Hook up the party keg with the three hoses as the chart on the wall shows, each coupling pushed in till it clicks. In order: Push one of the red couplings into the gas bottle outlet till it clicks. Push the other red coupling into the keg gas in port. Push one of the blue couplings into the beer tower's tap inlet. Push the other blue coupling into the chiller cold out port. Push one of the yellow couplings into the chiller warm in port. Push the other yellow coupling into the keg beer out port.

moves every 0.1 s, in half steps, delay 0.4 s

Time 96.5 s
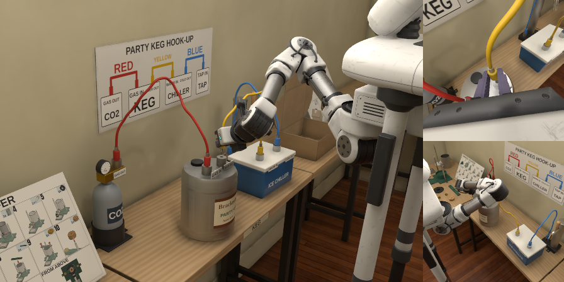C521 R512638595463554576590499544018e570573627

hold
hold
hold
hold
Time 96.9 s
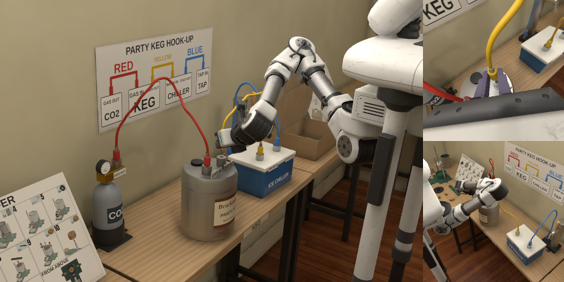C521 R512638595463554576590499544018e570573627

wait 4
R502508499
R505516497
R503520497
R501520498
R500522500
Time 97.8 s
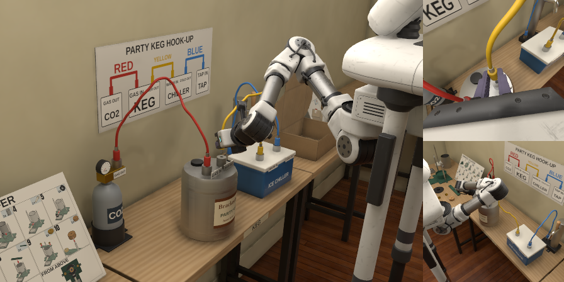C521 R512639595463553576590499544018e570573627

R500524500
R500524500
R500524500
R500522500
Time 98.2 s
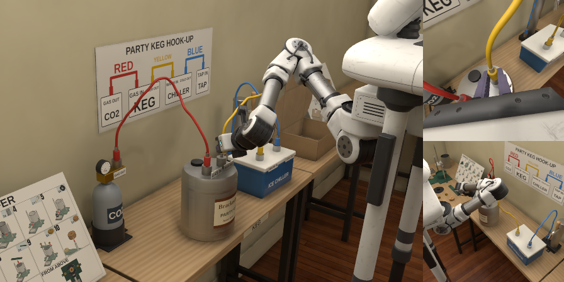C521 R513643595463553576590499544018e567575626

hold
hold
hold
hold
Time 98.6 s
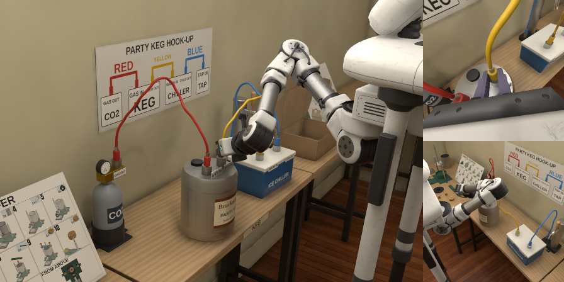C521 R513644595462551578590500544018e565575625

R500524500
R500528500
R500532500
R500532500
hold
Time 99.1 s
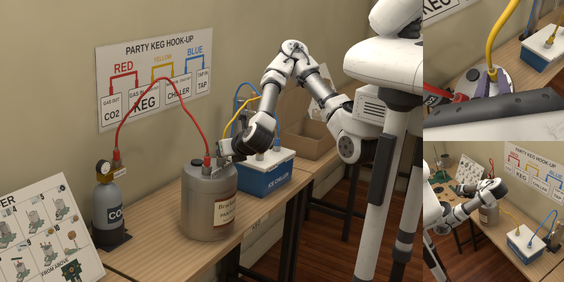C521 R513645595462551578590500544018e565576625

hold
hold
R500526500
R500518500
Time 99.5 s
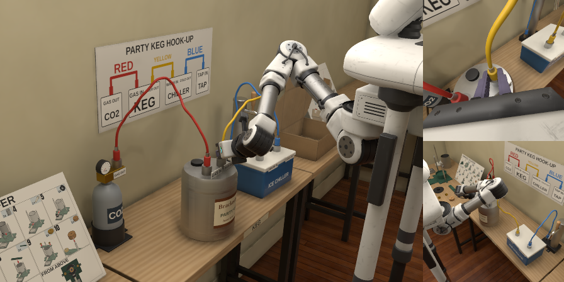C521 R513646595462549578590500543018e563576625

R500508500
R500502500
R500498500
R500498500497500497500
hold
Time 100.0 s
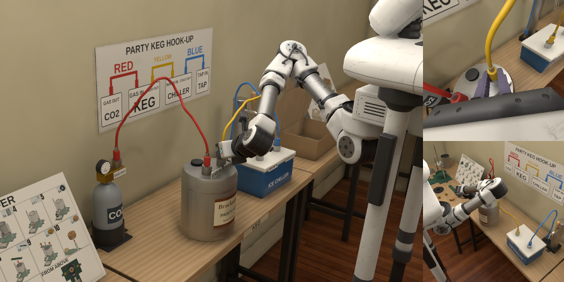C521 R513646595462551578590500544018e565576625

hold
R501498498500500500526
hold
hold
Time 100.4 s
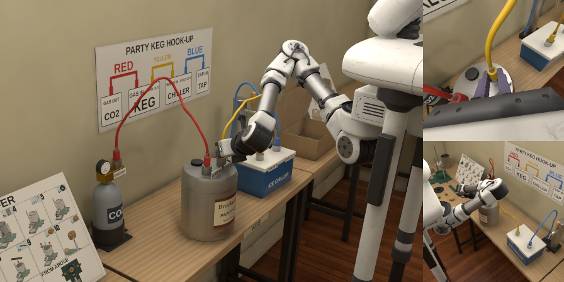C521 R513646595463554576590500544018e566576626

hold
hold
R500500500
hold
hold
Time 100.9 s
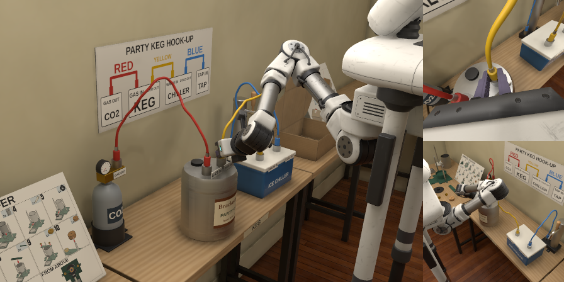C521 R513645595463554576590500544032e566576626

R505498491497500497500
R514492473489500495500
R521488458482500490500e502510507
R523486451474500488500
R523486451469500484500
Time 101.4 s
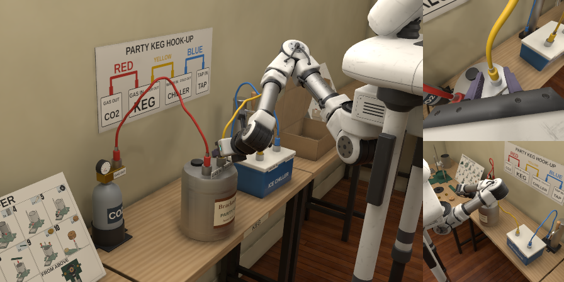C521 R513645595463554576590500544044e566575626

R524484449465500483500
R524482449465500483500
R523480451469500484500
R523478453472500487500
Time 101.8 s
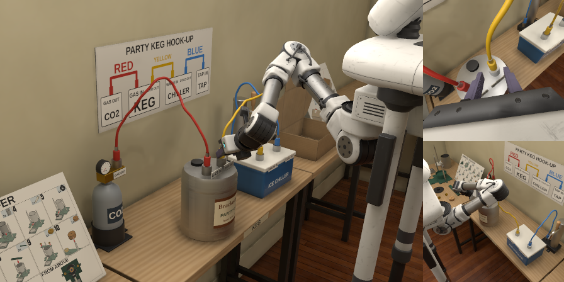C521 R517643586467567567590500544044e568578628

R523474451480502492500
R523472451487502494500
R520472456495500496500
R513480471
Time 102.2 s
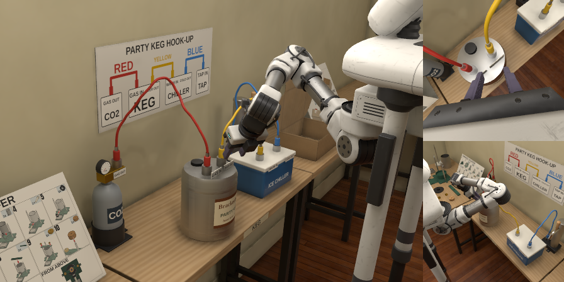C521 R522639576476583550590499544044e569581631

R508490488
hold
hold
hold
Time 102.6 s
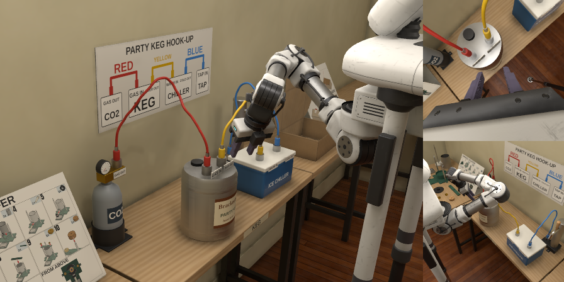C521 R526633567479588543590500544044e566578628

hold
hold
hold
hold
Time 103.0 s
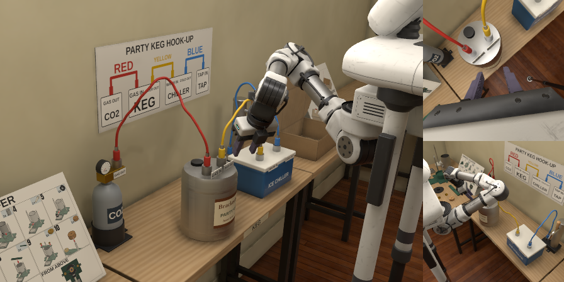C521 R527632566479588543590500544044e566578627

hold
hold
hold
hold
